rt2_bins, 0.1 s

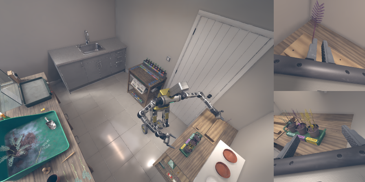R 568 -209 187, 61 75 -26, 77 -63 0, 110. L 485 725 113, 64 65 -42, 71 -70 0, 13. Base. Camera 805 -892 1475, -62 30 -73, 33 94 11

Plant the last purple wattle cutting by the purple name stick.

0 128 128 128 128 128 128 0 134 139 124 128 128 130 225 128 128 128
